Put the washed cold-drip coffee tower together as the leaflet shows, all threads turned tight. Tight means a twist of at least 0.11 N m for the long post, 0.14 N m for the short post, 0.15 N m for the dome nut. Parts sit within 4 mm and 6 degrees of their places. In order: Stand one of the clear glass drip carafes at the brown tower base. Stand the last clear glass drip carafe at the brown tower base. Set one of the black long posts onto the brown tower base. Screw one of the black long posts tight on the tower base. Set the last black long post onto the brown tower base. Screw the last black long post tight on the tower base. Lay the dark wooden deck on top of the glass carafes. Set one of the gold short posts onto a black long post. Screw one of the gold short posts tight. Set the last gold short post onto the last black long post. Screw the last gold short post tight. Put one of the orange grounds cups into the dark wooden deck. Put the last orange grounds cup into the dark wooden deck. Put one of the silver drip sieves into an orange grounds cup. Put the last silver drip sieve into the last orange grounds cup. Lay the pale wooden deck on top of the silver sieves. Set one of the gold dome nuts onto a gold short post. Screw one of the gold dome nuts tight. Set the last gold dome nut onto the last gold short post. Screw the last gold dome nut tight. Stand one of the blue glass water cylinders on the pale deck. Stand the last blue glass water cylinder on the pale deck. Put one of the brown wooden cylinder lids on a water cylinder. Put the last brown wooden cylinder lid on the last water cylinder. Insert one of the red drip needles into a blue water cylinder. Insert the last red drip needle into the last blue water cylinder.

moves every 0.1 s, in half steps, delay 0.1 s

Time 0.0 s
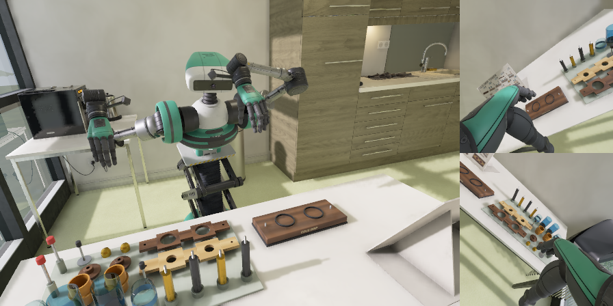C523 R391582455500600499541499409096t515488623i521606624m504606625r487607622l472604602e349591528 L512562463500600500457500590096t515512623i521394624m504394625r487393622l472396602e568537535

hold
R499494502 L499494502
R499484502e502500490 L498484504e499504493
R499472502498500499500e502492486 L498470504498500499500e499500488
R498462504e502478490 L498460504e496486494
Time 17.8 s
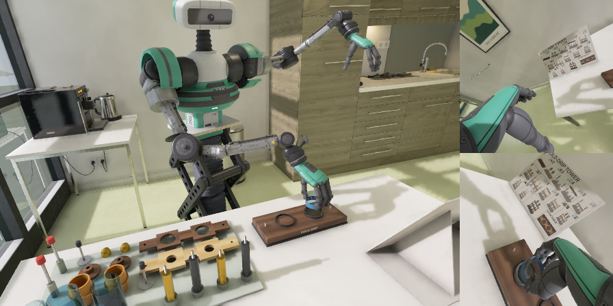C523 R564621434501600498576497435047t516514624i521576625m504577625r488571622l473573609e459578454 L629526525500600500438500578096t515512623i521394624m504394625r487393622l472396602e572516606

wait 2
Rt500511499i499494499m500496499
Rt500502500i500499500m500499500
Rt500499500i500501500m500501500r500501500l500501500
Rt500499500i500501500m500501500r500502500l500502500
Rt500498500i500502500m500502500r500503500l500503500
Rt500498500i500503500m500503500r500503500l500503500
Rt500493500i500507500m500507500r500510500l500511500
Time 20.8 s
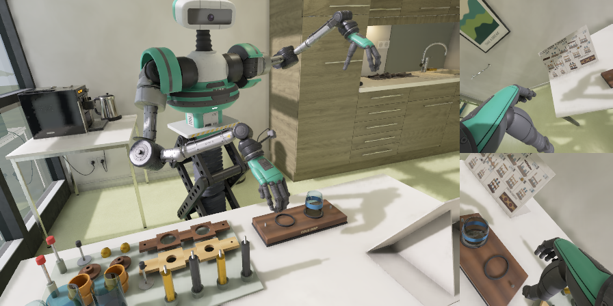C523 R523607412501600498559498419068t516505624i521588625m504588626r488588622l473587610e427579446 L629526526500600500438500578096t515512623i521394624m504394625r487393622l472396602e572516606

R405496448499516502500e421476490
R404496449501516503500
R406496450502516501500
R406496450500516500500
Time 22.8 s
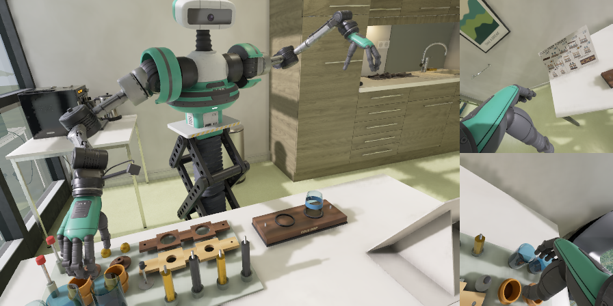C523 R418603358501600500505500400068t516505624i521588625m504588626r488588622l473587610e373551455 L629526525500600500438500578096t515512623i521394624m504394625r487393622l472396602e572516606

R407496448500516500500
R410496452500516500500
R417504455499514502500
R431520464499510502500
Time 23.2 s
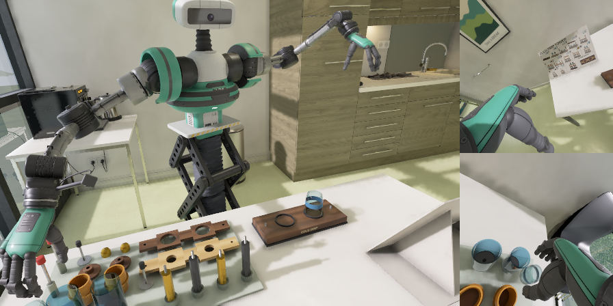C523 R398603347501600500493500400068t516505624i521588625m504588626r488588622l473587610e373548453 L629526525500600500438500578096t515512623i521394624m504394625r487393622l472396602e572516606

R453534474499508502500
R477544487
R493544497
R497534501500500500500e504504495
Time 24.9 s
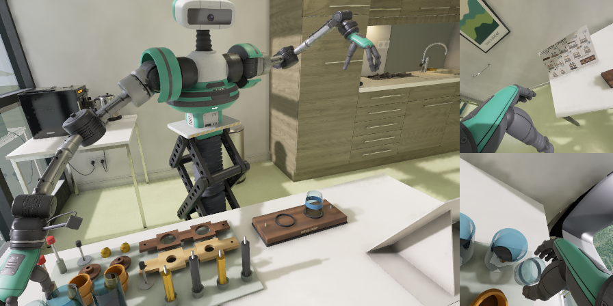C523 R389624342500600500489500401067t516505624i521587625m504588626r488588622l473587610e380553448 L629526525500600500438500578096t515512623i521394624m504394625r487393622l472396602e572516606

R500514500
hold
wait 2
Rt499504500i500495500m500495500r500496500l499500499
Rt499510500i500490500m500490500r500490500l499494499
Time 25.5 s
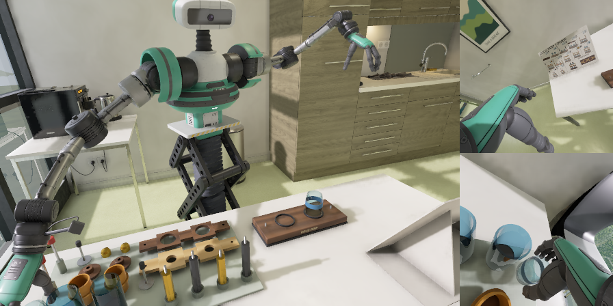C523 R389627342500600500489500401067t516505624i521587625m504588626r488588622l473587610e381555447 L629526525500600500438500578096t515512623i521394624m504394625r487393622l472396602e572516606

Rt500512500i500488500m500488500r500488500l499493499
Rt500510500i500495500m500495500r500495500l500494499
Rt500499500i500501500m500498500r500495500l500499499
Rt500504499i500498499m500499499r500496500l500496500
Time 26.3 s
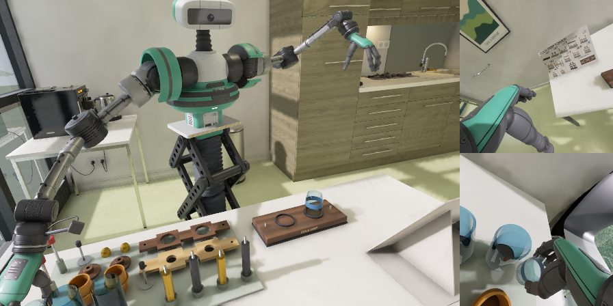C523 R389627342500600500489500401047t515516624i522578625m504579625r488574622l472575609e381555447 L629526525500600500438500578096t515512623i521394624m504394625r487393622l472396602e572516606

Rt501517497
hold
Rm501493499r500499500
R500492500
R500476500
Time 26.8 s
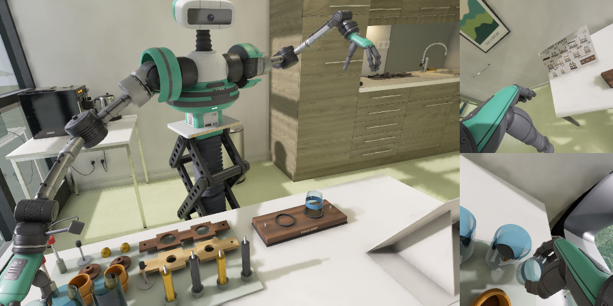C523 R389627342500600500489500401047t515516624i521577625m504578625r488571622l472573609e381555447 L629526525500600500438500578096t515512623i521394624m504394625r487393622l472396602e572516606

R500456500
R500438500
R502422501
R502408501
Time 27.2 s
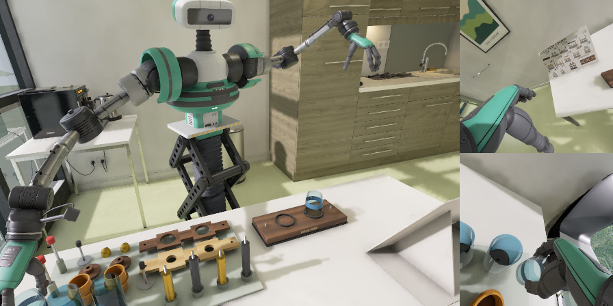C523 R389616342500600500488500401047t515516624i521577625m504578626r488571622l472573609e378551448 L629526525500600500438500578096t515512623i521394624m504394625r487393622l472396602e572516606

R511402505
R528406515
R548420529500498500500
R571452542502494501500
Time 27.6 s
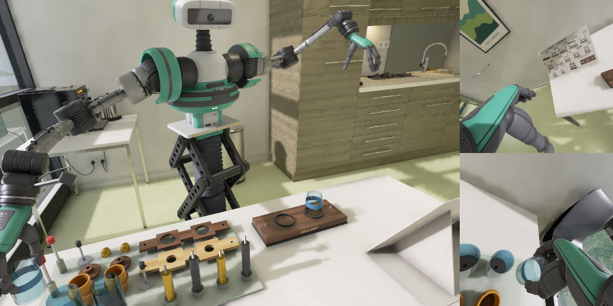C523 R393596344500600499489499401047t515516624i521577625m504578626r488571622l472573609e373545450 L629526525500600500438500578096t515512623i521394624m504394625r487393622l472396602e572516606

R585482550502492501500e493506515
R592502553500492500500t500518497e496510514
R594510554501490498500e498508508
R592514553503490499500e502504501
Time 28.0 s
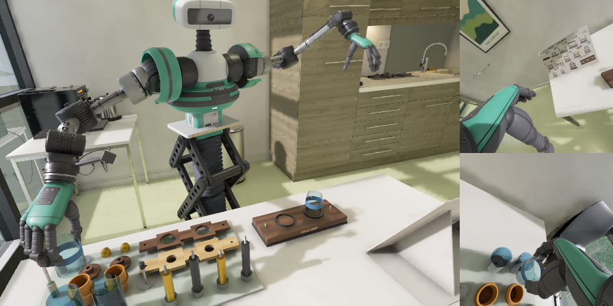C523 R412592355499600499494499400047t515516624i521577625m504578626r488571622l472573609e372547454 L629526525500600500438500578096t515512623i521394624m504394625r487393622l472396602e572516606

R592512553503492499500e503500495
R592512553501492498500e505496489
R592514553500492500500e508492482
R593510552500492500500e513484471
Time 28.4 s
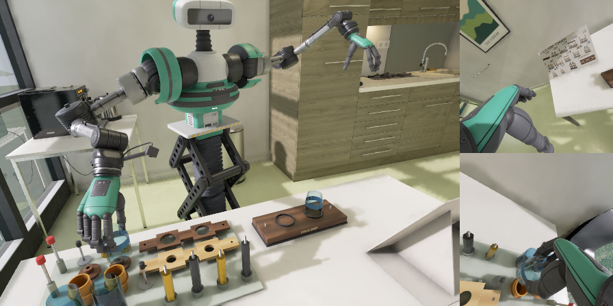C523 R432595366500600500501500400047t515516624i521577625m504578626r488571622l472573609e372547453 L629526525500600500438500578096t515512623i521394624m504394625r487393622l472396602e572516606

R595512552501490498500e517478464
R592512553501490498500e522482462
R590512553500492500500e531508466
R590512553501492498500
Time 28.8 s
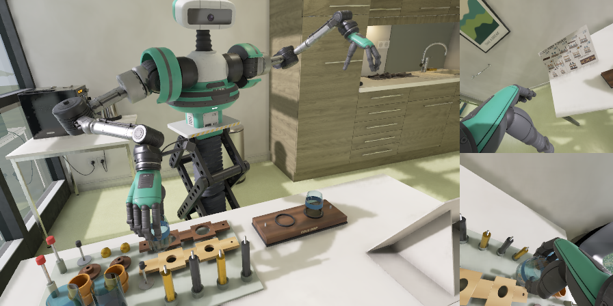C523 R453598378499600499507499400047t515516624i521577625m504578626r488571622l472573609e376543446 L629526525500600500438500578096t515512623i521394624m504394625r487393622l472396602e572516606

R592514553503492499500
R592512553502492501500
R595510552500490500500
R595512552501490498500
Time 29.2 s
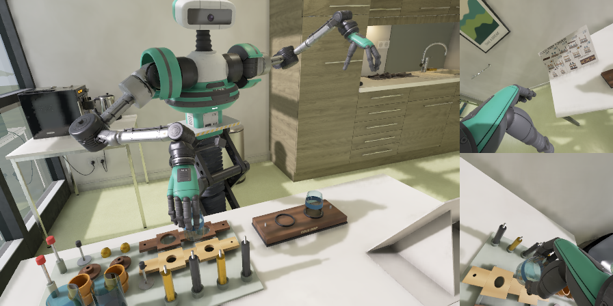C523 R473601389499600500513500401047t515516624i521577625m504578626r488571622l472573609e387556442 L629526525500600500438500578096t515512623i521394624m504394625r487393622l472396602e572516606

R592512553501492498500
R592512553501492498500
R592512553498490499500
R590512553500490500500
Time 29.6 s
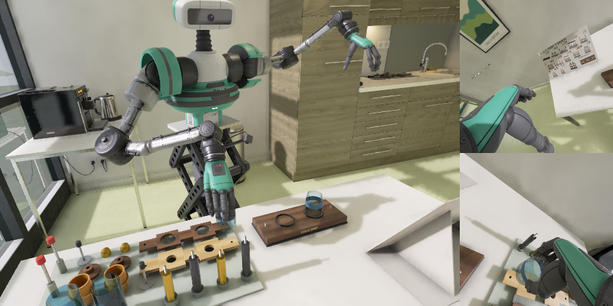C523 R494604400500600500520500402047t515516624i521577625m504578626r488571622l472573609e404569441 L629526525500600500438500578096t515512623i521394624m504394625r487393622l472396602e572516606

R590512553501492498500e582528503
R593512552501492498500e583522505
R591512551500492500500e584518510
R588512552500492500500e582514513
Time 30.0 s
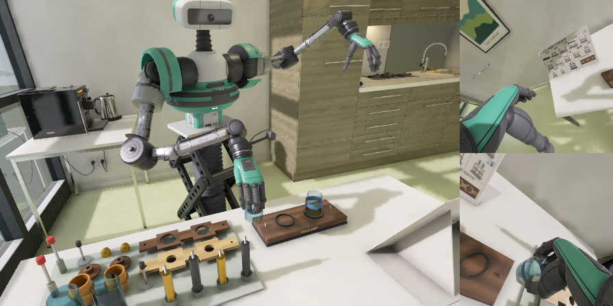C523 R515606412500600500526500403047t515516624i521577625m504578626r488571622l472573609e422576442 L629526525500600500438500578096t515512623i521394624m504394625r487393622l472396602e572516606

R583514549501492498500 L499500502
R573516542501494498500
R559520534498496499500
R545522527498496499500
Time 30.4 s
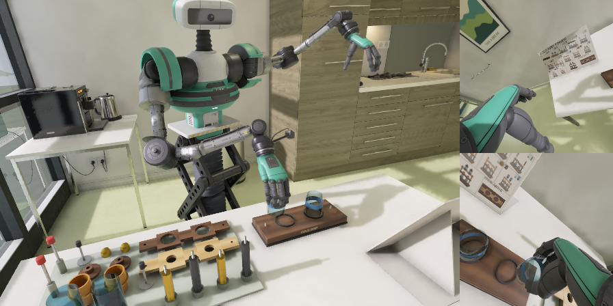C523 R532610421500600500531500405047t515516624i521577625m504578626r488571622l472573609e438578445 L629526526500600500438500578096t515512623i521394624m504394625r487393622l472396602e572516606

R531524519
R517524510501500498500
R506518505
R501508503
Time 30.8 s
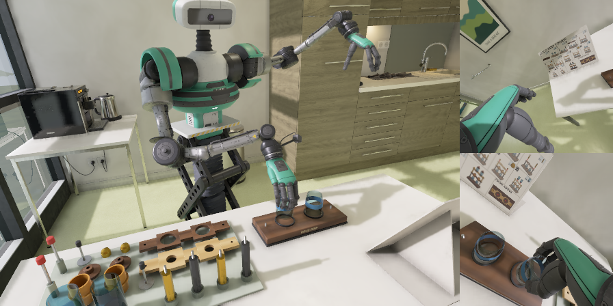C523 R538615425500600500532500405047t515516624i521577625m504578626r488571622l472573609e445579448 L629526526500600500438500578096t515512623i521394624m504394625r487393622l472396602e572516606

hold
R498500499
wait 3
R501502498499500502500
R503506499
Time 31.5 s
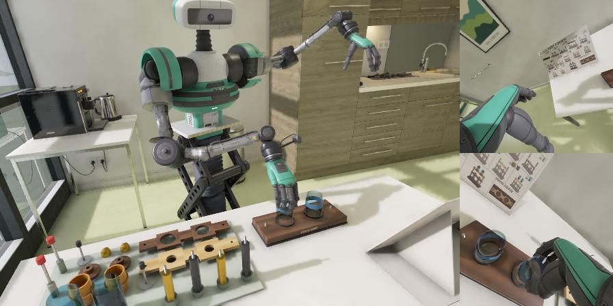C523 R538616425500600500532500405047t515516624i521577625m504578626r488571622l472573609e444580449 L629526526500600500438500578096t515512623i521394624m504394625r487393622l472396602e572516606

R503510499497500501500
R500510500
R500510500
R500510500
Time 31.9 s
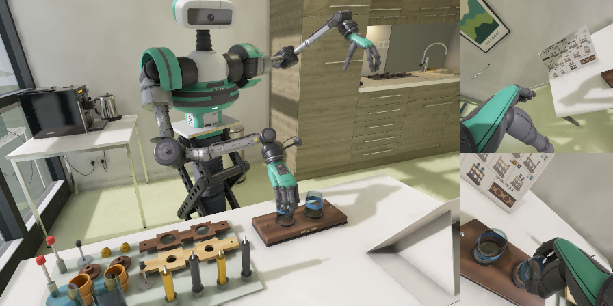C523 R539618425499600499532499405047t515516624i521577625m504578626r488571622l472573609e445580449 L629526526500600500438500578096t515512623i521394624m504394625r487393622l472396602e572516606

R498510499
R497510501
R500508500
hold
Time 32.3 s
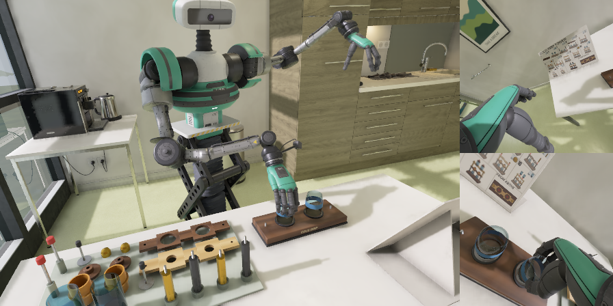C523 R538621425499600499532499405047t515516624i521577625m504578626r488571622l472573609e445580450 L629526526500600500438500578096t515512623i521394624m504394625r487393622l472396602e572516606

R500502500
hold
hold
R500500500
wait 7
Rt501512498i500493499m500495499
Rt500504500i500498500m500498500
R500502500t500499500i500501500m500501500r500501500l500501500
Rt500499500i500501500m500502500r500502500l500502500
Rt500499500i500502500m500502500r500503500l500503500
Rt500498500i500502500m500502500r500503500l500503500
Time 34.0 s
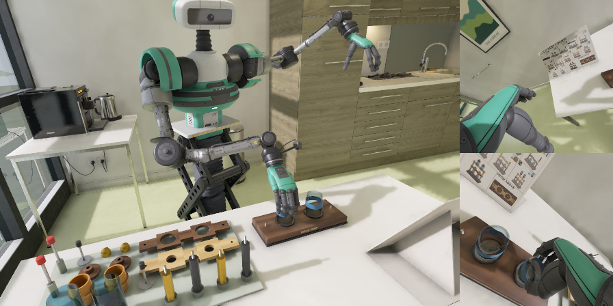C523 R539621425499600499532499405050t514514624i521579625m504580626r488572622l472573609e445580450 L629526526500600500438500578096t515512623i521394624m504394625r487393622l472396602e572516606

Rt500494500i500506500m500506500r500508500l500508500
Rt500492500i500508500m500508500r500515500l500515500
Rt501494500
Rm500503500
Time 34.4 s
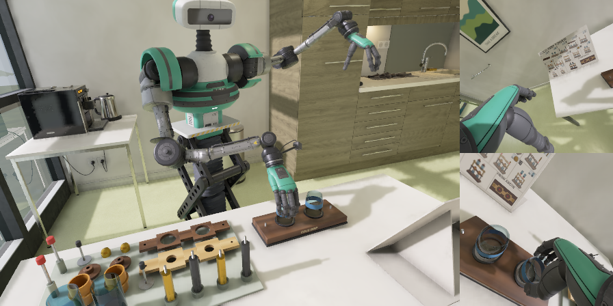C523 R539621425499600499532499405061t514509624i521584625m504585626r488581622l472584610e445580450 L629526526500600500438500578096t515512623i521394624m504394625r487393622l472396602e572516606

hold
hold
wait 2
R500496500
R500482500
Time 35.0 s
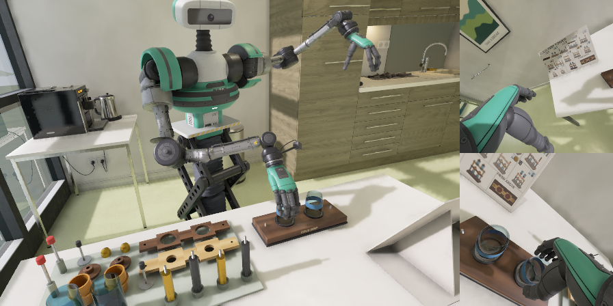C523 R539621425499600499532499405067t515506624i521587625m504588626r488589622l473588609e445580450 L629526526500600500438500578096t515512623i521394624m504394625r487393622l472396602e572516606

R500468500
R498458499
R498454499
R500458500
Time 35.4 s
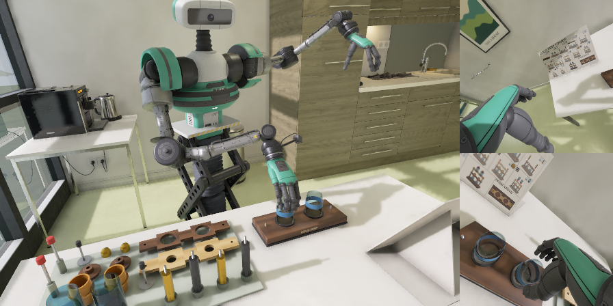C523 R539614424500600499532499405067t515506624i521587625m504588626r488589622l473588609e445580449 L629526526500600500438500578096t515512623i521394624m504394625r487393622l472396602e572516606

R500466500
R500482500
hold
hold
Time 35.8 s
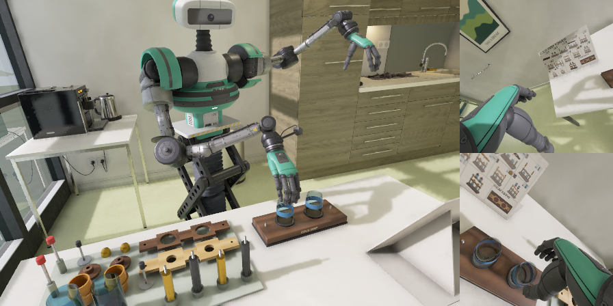C523 R539608425499600499532499405067t515506624i521587625m504588626r488589622l473588609e446579448 L629526526500600500438500578096t515512623i521394624m504394625r487393622l472396602e572516606

hold
Ri499502500m500498499
Rt500495501i498506501m500487497r500492499l500499500
Rt500489500i496512500m501468480r501468487l503480501
Rt500485499i495514499m502460459r502453463l506456486
Rt500487498i496511498m502471455r502464450l506454461
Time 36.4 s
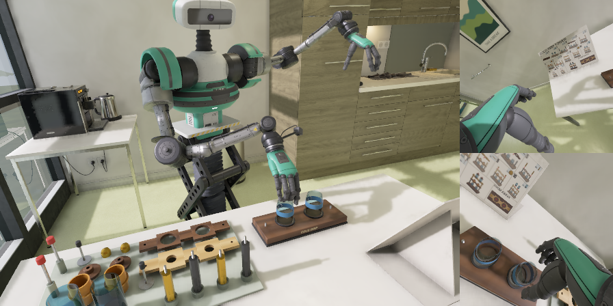C523 R539608425499600499532499405067t515498625i518597626m504563614r488566615l475575612e446579448 L629526526500600500438500578096t515512623i521394624m504394625r487393622l472396602e572516606

Rr502484460l503474452
Rr501498481l500495468
Rm500500497
Rt500501500i500499500r500500498l500501495
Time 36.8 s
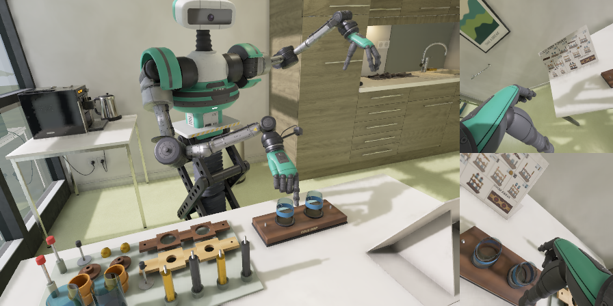C523 R539608425499600499532499405071t515488623i515604624m506543575r490540568l478538564e446579448 L629526526500600500438500578096t515512623i521394624m504394625r487393622l472396602e572516606

R493496490500498500500t500506501i500494501
R485494475500494500500t500511502i500489501
R472494461500492500500t500515501i500491500
R462492448502490501500t500513501
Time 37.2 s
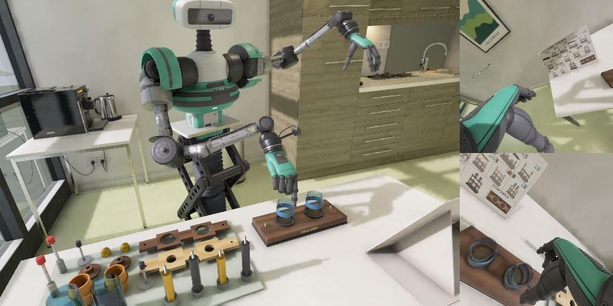C523 R536607421499600499535499406058t515496624i515594627m506544575r490540567l478539560e445578447 L629526526500600500438500578096t515512623i521394624m504394625r487393622l472396602e572516606

R455490435502486501500t500510500i500493499e445482466
R449488424501482498500t500511500i500490500
R444486417501482498500t500510500i500489500
R440484415500482500500t500510500i500489500
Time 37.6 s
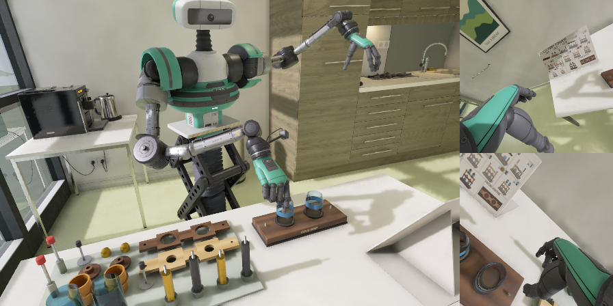C523 R526605406500600499545500411038t515510625i516583626m506544575r490540567l478539560e433575440 L629526526500600500438500578096t515512623i521394624m504394625r487393622l472396602e572516606

R440484415500482500500t500509500i500490500
R442486416501482498500t500507500i500495500
R447488423501484498500t500502500i500496500
R454490433500486500500
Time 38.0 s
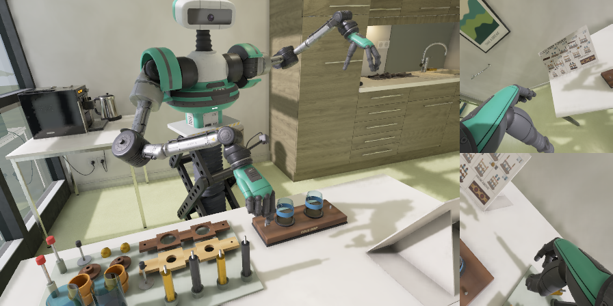C523 R513602388500600500557500418023t515521625i516573626m506544575r490540567l478539560e420569435 L629526526500600500438500578096t515512623i521394624m504394625r487393622l472396602e572516606

R462490443500488500500t500505499i500493499m500500499r500501499l501500499
R468492455500490500500t500502500i499499500l501500500e477476487
R476494465500492500500
R483494475500494500500t500499500
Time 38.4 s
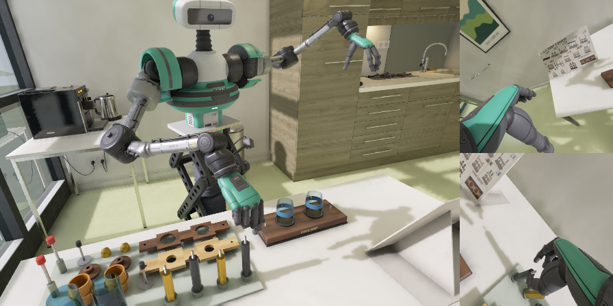C523 R505600376499600500564500423019t515523625i515570626m506544574r490540566l479539560e413564433 L629526526500600500438500578096t515512623i521394624m504394625r487393622l472396602e572516606

R491496487
R495498496
hold
hold
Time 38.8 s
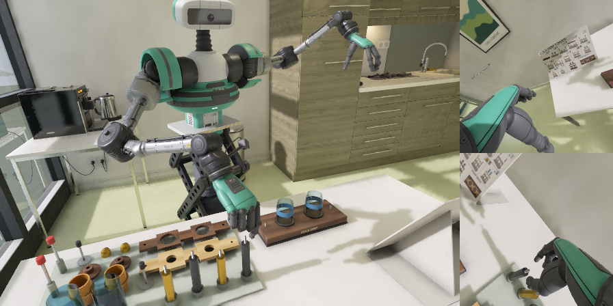C523 R503600374500600500565500424020t515522624i515571626m506544574r490541566l479539560e412562432 L629526526500600500438500578096t515512623i521394624m504394625r487393622l472396602e572516606

R500502500t500501500
R499512502500496500500
R498522504500494500500
R499530502
R500534500
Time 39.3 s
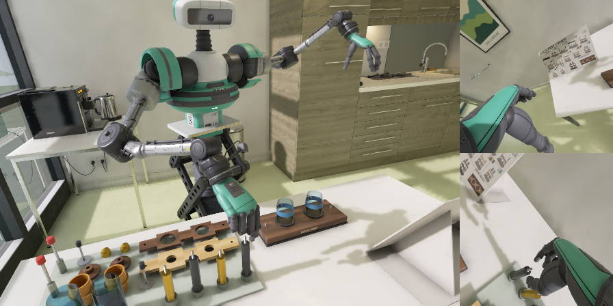C523 R503603374500600500567500426019t515523624i515571626m506544574r490541566l479539560e412563432 L629526526500600500438500578096t515512623i521394624m504394625r487393622l472396602e572516606

R500534500
R500530500
R500522500
R500514500
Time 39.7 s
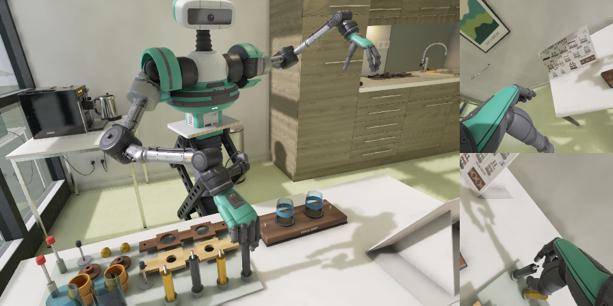C523 R503610374499600500567500426019t515523624i515571626m506544574r490541566l479539560e412565434 L629526526500600500438500578096t515512623i521394624m504394625r487393622l472396602e572516606

R499508502
hold
R500500500
hold
Rt500503500i500496500
Rt500508500i500490500
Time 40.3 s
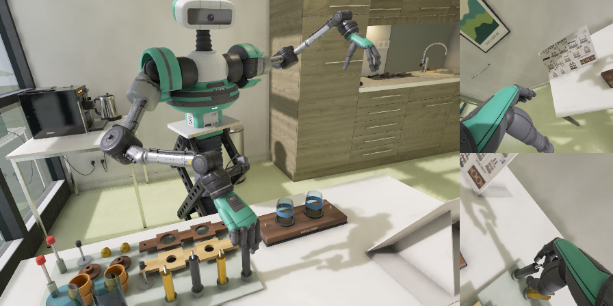C523 R503612374500600500567500426019t515523624i515571626m506544574r490541566l479539560e412565434 L629526526500600500438500578096t515512623i521394624m504394625r487393622l472396602e572516606

Rt500512500i501487500m500500501
Rt500502500i500496499
Rt500508498i501491497m500500499r500500499l500500499
Rt501515495i502484494m500500497r500500497l500500497
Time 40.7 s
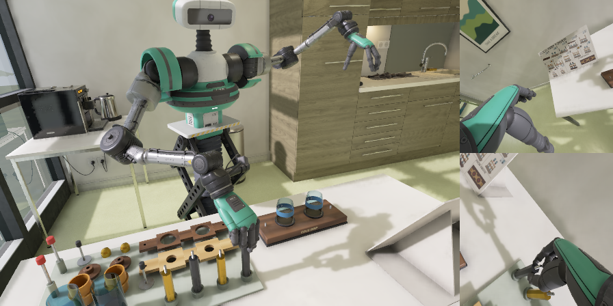C523 R503612374500600500567500426009t515530625i515563627m506543574r490541566l479539560e412565434 L629526526500600500438500578096t515512623i521394624m504394625r487393622l472396602e572516606

Rt502521493i503481493
Rm500500497r500500497l501500497
Rt502520493i504480493m500500497r500500497l501501497
Rm500500497
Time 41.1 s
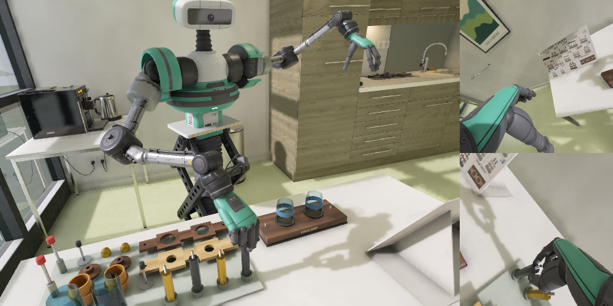C523 R503612374500600500567500426007t515531624i515562625m506544572r490540563l479539557e412565434 L629526526500600500438500578096t515512623i521394624m504394625r487393622l472396602e572516606

Rm500500497r500500497l500500498
R500496500m500500497r500500497l500500498
R500480500
R502462501i501480492m500500497r499501498l500501498
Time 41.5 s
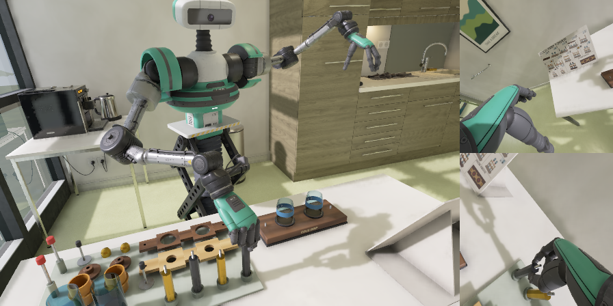C523 R503612374500600500567500426007t515531624i518562626m506544568r491540559l479539554e412565434 L629526526500600500438500578096t515512623i521394624m504394625r487393622l472396602e572516606

R506446507
R517440516500498500500t503519493m500500497r500501498
R538448533500492500500
R561460550500484500500m500501498r500501499l500501499
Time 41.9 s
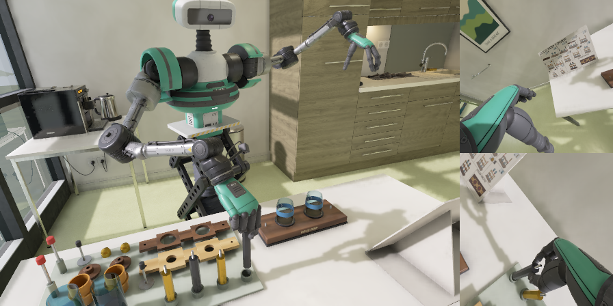C523 R505602376500600500568500426007t515531624i516562626m506544565r490541557l479540552e413563432 L629526526500600500438500578096t515512623i521394624m504394625r487393622l472396602e572516606

R573470562500482500500
R576472564500482500500
R577474566502480501500
R577476566503480499500
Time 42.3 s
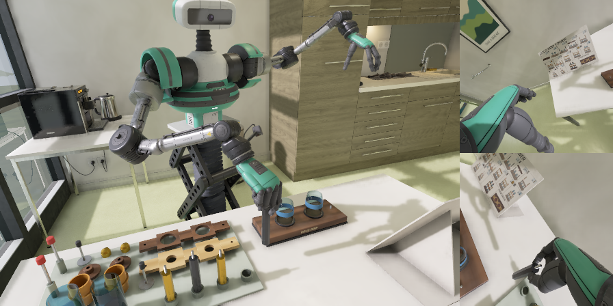C523 R520594388500600499576500435007t516531624i516562625m506545563r490542556l478541551e422564431 L629526526500600500438500578096t515512623i521394624m504394625r487393622l472396602e572516606

R576476566501482498500
R576476566500482500500
R577474566500480500500
R578474565501480498500e565488503
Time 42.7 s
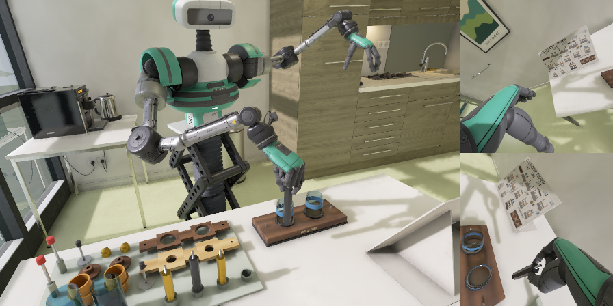C523 R537589402500600500585500447007t516531624i516562625m506545563r490542556l478541551e436565431 L629526526500600500438500578096t515512623i521394624m504394625r487393622l472396602e572516606

R576476564501482498500
R576476566500482500500
R577476568500482500500
R577474566499482497500
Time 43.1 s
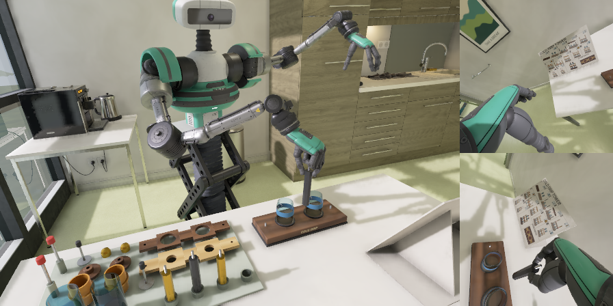C523 R554584416499600500592501460007t516531624i516562625m506545563r490542556l478541551e451562433 L629526526500600500438500578096t515512623i521394624m504394625r487393622l472396602e572516606

R576474564499480497500
R576478564501480498500
R573490562501484498500
R563506555500486500500t504520494r500501499
